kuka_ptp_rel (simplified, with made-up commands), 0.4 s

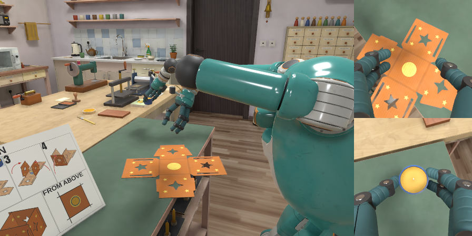R joints 81 58 -47 71 -128 71 -46, 730 -355 979, 60 -16 -78, -25 -97 0, 38, tips 0 -28 145, 12 28 147, -12 28 146. L joints 116 19 -85 85 -104 106 42, 497 -19 978, 39 43 -81, 71 -70 -3, 73, tips 0 46 146, 12 -43 147, -12 -46 147. Torso joints 450. Base. Camera 215 831 1319, 27 -90 -33, -96 -29 0

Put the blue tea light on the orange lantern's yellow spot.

R: PTP_REL {A1 0.41, A2 -0.30, A3 -1.53, A4 -1.28, A5 1.20, A6 -0.52, A7 -0.27}
R: GRIP(23.8)
L: PTP_REL {A1 -0.46, A2 -0.07, A3 -0.14, A4 -0.37, A5 0.37, A6 -0.43, A7 -0.36}
L: GRIP(69.8)
L: SET_thumb({thumb_x 0.0, thumb_y -1.4, thumb_z 0.0})
L: SET_index({index_x 0.0, index_y -0.6, index_z -0.3})
L: SET_middle({middle_x 0.0, middle_y 1.9, middle_z 0.0})
SET_torso({t1 1.0})
